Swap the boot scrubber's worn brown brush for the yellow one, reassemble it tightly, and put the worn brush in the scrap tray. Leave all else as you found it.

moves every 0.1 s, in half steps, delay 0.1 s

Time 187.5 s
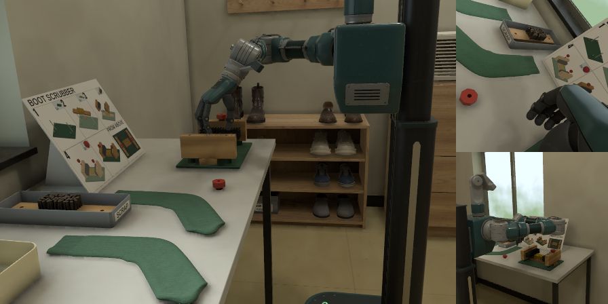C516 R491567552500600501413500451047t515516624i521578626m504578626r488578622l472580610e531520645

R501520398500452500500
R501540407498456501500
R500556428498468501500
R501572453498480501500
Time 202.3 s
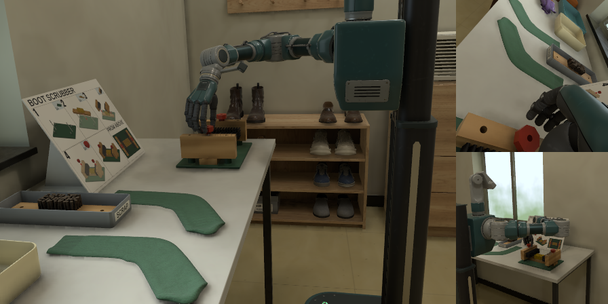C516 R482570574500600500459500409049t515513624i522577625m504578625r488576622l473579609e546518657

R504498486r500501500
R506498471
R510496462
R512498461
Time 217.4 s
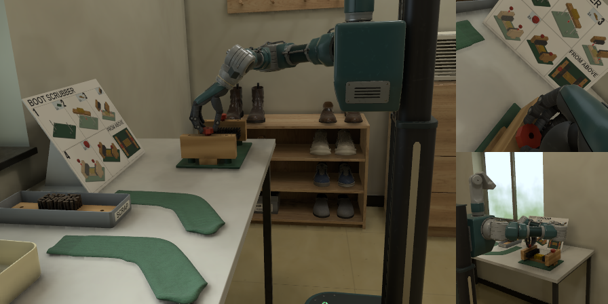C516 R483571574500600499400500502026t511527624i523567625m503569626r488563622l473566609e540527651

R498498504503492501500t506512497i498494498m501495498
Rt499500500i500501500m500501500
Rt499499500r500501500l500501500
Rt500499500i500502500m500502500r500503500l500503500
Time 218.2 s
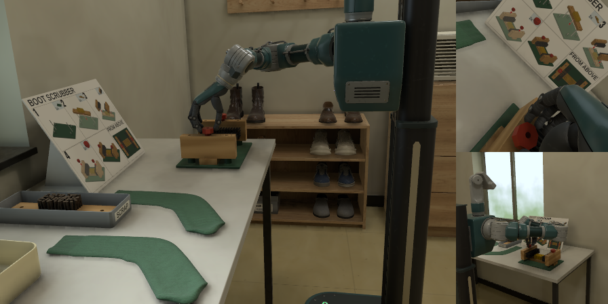C516 R482571575500600500400500499036t511522623i523572625m503574626r488568622l473571609e540527652

Rt503495501i498504500m501502500l500507500
R502500496i499500500
R501502495
Rt501501500
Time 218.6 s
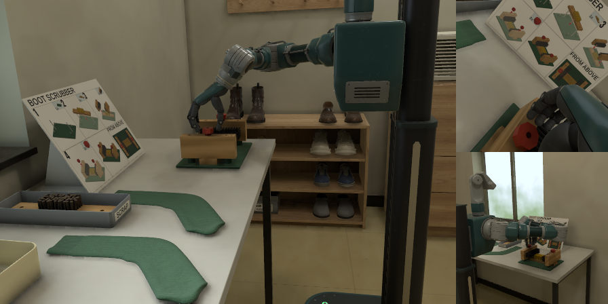C516 R482571575500600500400500499047t514515624i521578625m504578626r488578622l473580609e540527652

hold
hold
R502482499
R502464499500498500500
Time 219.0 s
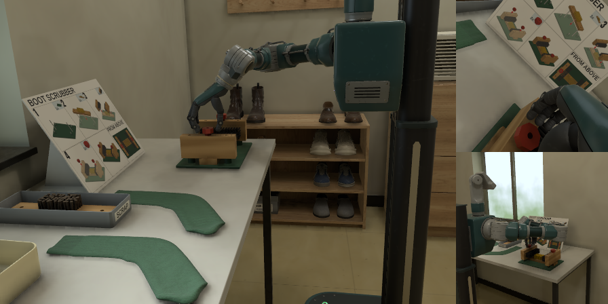C516 R482571575500600500400500499046t515516624i521577625m504577626r488578622l473580609e540527652

R502452499500496500500
R503452498500492500500t500497500i500503500m500503500r500503500l499503500
R502444496500482500500t500493500i500507500m500507500r500507500l500505500e510468508
R501438497500470500500e514464513
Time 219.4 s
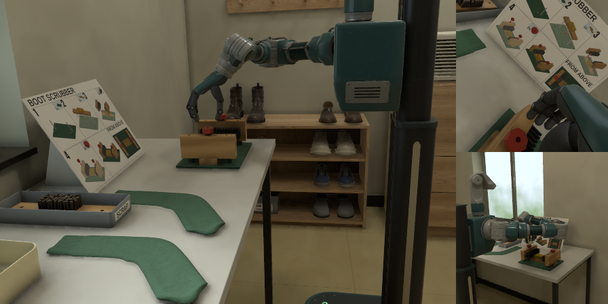C516 R482562575500600500400500494049t515515624i521579625m504579626r488580622l473581609e540523652

R499432498500460500500
R502434499500454500500l500502500
R501436497500460500500
R502456496500470500500
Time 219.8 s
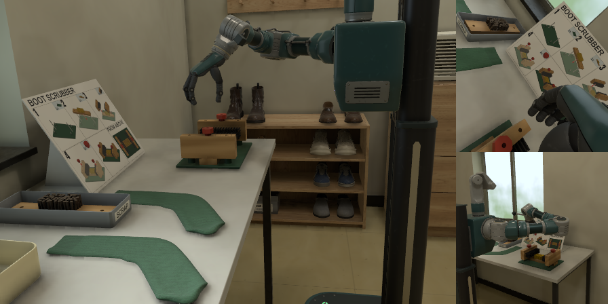C516 R482548575500600500406500466060t515509624i521584625m504584626r488585622l473586609e543516655

R502476496500482500500l500501500
hold
hold
hold
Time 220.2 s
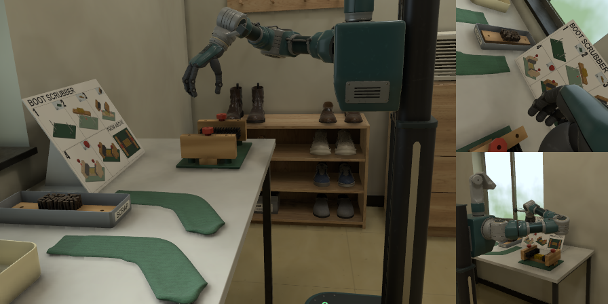C516 R482543575500600500410500456060t515509624i521584625m504584626r488585622l473587609e544514656

hold
hold
R500500500
hold
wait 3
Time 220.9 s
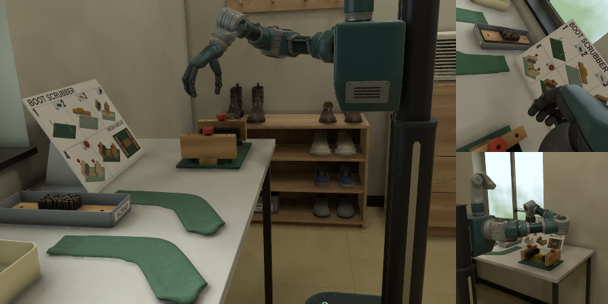C516 R482544575500600500410500456060t515509624i521584625m504584626r488585622l473587609e544515656

hold
hold
hold
hold
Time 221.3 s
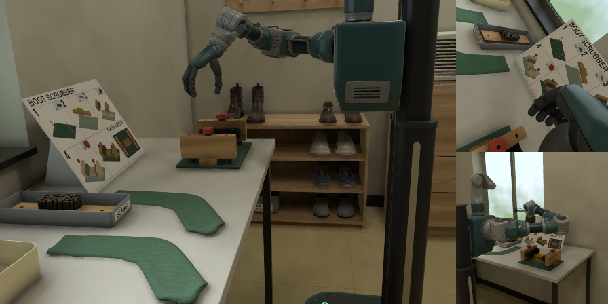C516 R482544575500600500410500456060t515509624i521584625m504584626r488585622l473587609e544515656

hold
hold
hold
hold
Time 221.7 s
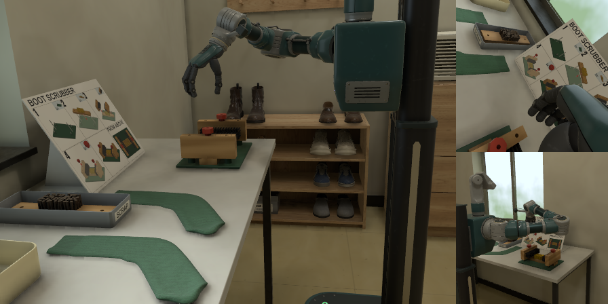C516 R482544575500600500410500456060t515509624i521584625m504584626r488585622l473587609e544515656

done
